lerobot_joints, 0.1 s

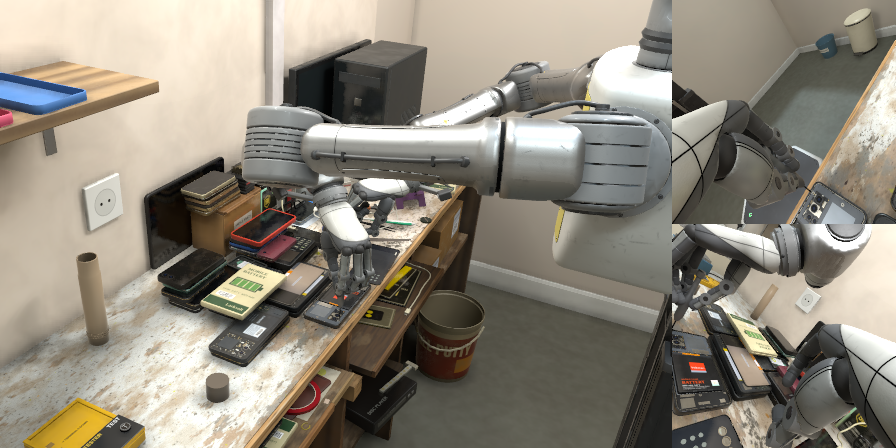R joints 44 65 -65 121 -157 26 -129, 529 -111 87, 29 30 -91, 64 64 42, 12, tips 16 31 122, 18 71 124, 7 47 80, -11 44 71. L joints 82 28 -100 79 -66 98 33, 468 83 84, -6 7 -100, 86 -50 -9, 1, tips 17 -43 133, 26 -59 136, 7 -60 135, -11 -65 130. Torso joints 712. Camera 80 967 710, 37 -81 -46, -90 -44 5
{"right_j1.pos": 44.4, "right_j2.pos": 64.9, "right_j3.pos": -64.8, "right_j4.pos": 121.3, "right_j5.pos": -157.1, "right_j6.pos": 25.9, "right_j7.pos": -129.3, "right_grip.pos": 12, "right_thumb_x.pos": 16.4, "right_thumb_y.pos": 30.8, "right_thumb_z.pos": 122.3, "right_index_x.pos": 18.2, "right_index_y.pos": 70.9, "right_index_z.pos": 123.7, "right_middle_x.pos": 7.0, "right_middle_y.pos": 46.9, "right_middle_z.pos": 80.0, "right_ring_x.pos": -11.0, "right_ring_y.pos": 43.8, "right_ring_z.pos": 71.1, "left_j1.pos": 81.9, "left_j2.pos": 27.9, "left_j3.pos": -99.7, "left_j4.pos": 78.6, "left_j5.pos": -66.4, "left_j6.pos": 97.5, "left_j7.pos": 32.7, "left_grip.pos": 1, "left_thumb_x.pos": 17.3, "left_thumb_y.pos": -42.5, "left_thumb_z.pos": 133.5, "left_index_x.pos": 26.3, "left_index_y.pos": -59.2, "left_index_z.pos": 135.7, "left_middle_x.pos": 6.5, "left_middle_y.pos": -59.6, "left_middle_z.pos": 135.3, "left_ring_x.pos": -11.2, "left_ring_y.pos": -65.1, "left_ring_z.pos": 130.4, "t1.pos": 712.3}

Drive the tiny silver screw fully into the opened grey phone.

{"right_j1.pos": 44.4, "right_j2.pos": 64.9, "right_j3.pos": -64.7, "right_j4.pos": 121.3, "right_j5.pos": -157.1, "right_j6.pos": 25.9, "right_j7.pos": -129.3, "right_grip.pos": 11, "right_thumb_x.pos": 16.7, "right_thumb_y.pos": 30.7, "right_thumb_z.pos": 122.3, "right_index_x.pos": 18.3, "right_index_y.pos": 70.1, "right_index_z.pos": 123.7, "right_middle_x.pos": 7.0, "right_middle_y.pos": 47.2, "right_middle_z.pos": 79.8, "right_ring_x.pos": -10.3, "right_ring_y.pos": 43.9, "right_ring_z.pos": 70.7, "left_j1.pos": 82.0, "left_j2.pos": 28.1, "left_j3.pos": -99.6, "left_j4.pos": 78.7, "left_j5.pos": -66.4, "left_j6.pos": 97.6, "left_j7.pos": 32.7, "left_grip.pos": 0, "left_thumb_x.pos": 20.0, "left_thumb_y.pos": -55.7, "left_thumb_z.pos": 128.8, "left_index_x.pos": 23.3, "left_index_y.pos": -47.9, "left_index_z.pos": 131.3, "left_middle_x.pos": 6.5, "left_middle_y.pos": -57.3, "left_middle_z.pos": 134.1, "left_ring_x.pos": -11.1, "left_ring_y.pos": -65.2, "left_ring_z.pos": 130.3, "t1.pos": 712.2}
